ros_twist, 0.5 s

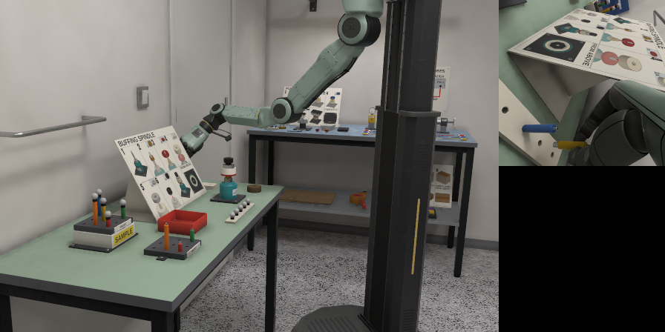R 639 -454 103, 46 -34 -82, 60 80 0, 0, tips 20 42 149, 22 68 151, 8 54 78, -13 50 69. Base. Camera 831 1620 523, -22 -95 -21, -97 22 2

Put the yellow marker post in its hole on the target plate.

twist: {linear: {x: -0.091, y: 0.124, z: 0.132}, angular: {x: 0.04, y: -0.01, z: 0.43}}
gripper: {position: 0.000}
thumb: {thumb_x: 0.000, thumb_y: 0.000, thumb_z: 0.000}
index: {index_x: 0.000, index_y: 0.000, index_z: 0.000}
middle: {middle_x: 0.000, middle_y: 0.000, middle_z: 0.000}
ring: {ring_x: 0.000, ring_y: 0.000, ring_z: 0.000}
cmd_vel: {linear: {x: 0.000, y: 0.000}, angular: {z: 0.000}}
